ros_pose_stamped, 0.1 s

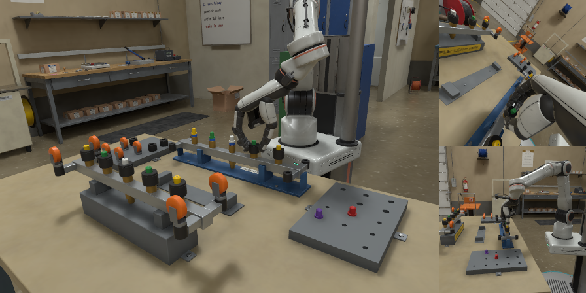R 503 200 104, 0 0 -100, 40 -92 0, 22, tips 22 47 175, 33 90 177, 9 89 177, -14 60 79, -31 59 72. Base. Camera 1085 815 402, -56 -76 -33, -79 61 -5
pose: {position: {x: 0.5028, y: 0.1996, z: 0.1045}, orientation: {x: 0.979, y: 0.206, z: -0.002, w: 0.001}}
gripper: {position: 0.0215}
thumb: {thumb_x: 0.0216, thumb_y: 0.0467, thumb_z: 0.1751}
index: {index_x: 0.0335, index_y: 0.0896, index_z: 0.1775}
middle: {middle_x: 0.0087, middle_y: 0.0894, middle_z: 0.1770}
ring: {ring_x: -0.0142, ring_y: 0.0603, ring_z: 0.0794}
little: {little_x: -0.0310, little_y: 0.0590, little_z: 0.0721}
base: {forward: 0.0000, left: 0.0000, turn_left: 0.000}

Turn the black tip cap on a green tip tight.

pose: {position: {x: 0.5045, y: 0.1998, z: 0.1036}, orientation: {x: 0.999, y: 0.042, z: -0.003, w: 0.001}}
gripper: {position: 0.0070}
thumb: {thumb_x: 0.0254, thumb_y: 0.0707, thumb_z: 0.1671}
index: {index_x: 0.0312, index_y: 0.0759, index_z: 0.1732}
middle: {middle_x: 0.0083, middle_y: 0.0778, middle_z: 0.1724}
ring: {ring_x: -0.0143, ring_y: 0.0619, ring_z: 0.0794}
little: {little_x: -0.0304, little_y: 0.0589, little_z: 0.0720}
base: {forward: -0.0001, left: -0.0002, turn_left: 0.000}
